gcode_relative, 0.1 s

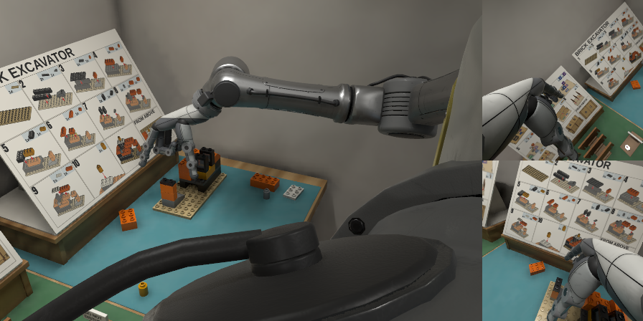R 719 -237 105, -9 35 -93, 96 26 1, 74, tips 9 -10 133, 17 112 134, 7 47 80, -11 43 71. L 607 185 370, 0 0 -100, -100 0 0, 104, tips 9 10 133, 25 -112 135, 6 -113 135, -11 -113 131. Base. Camera 87 282 581, 55 -67 -50, -77 -63 0

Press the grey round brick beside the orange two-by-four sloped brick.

T1 G91 G1 X-2.2 Y-3.1 Z3.7 A-1.0 B0.5 C0.5 S69.2
T1 M100 (thumb) 0.6 3.7 0.7
T1 M100 (index) -0.1 -5.9 2.0
